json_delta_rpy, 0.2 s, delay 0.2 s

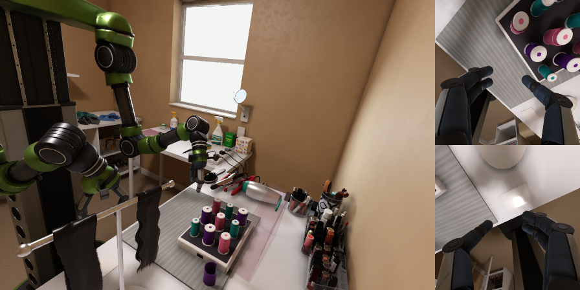R 397 -119 188, 0 0 -100, -46 -89 0, 50, tips 0 -34 145, 12 33 146, -12 33 147. L 523 197 179, 0 0 -100, 67 -74 -1, 49, tips 0 33 145, 12 -32 146, -12 -33 147. Base. Camera 836 -432 593, -34 88 -32, 91 40 12

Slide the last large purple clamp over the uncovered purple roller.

{"right": {"position": {"x": 0.2, "y": 1.9, "z": 0.1}}, "left": {"position": {"x": 0.2, "y": 1.9, "z": -0.5}}, "base": {"forward": 0.1, "left": 1.2, "turn_left": 0.0}}
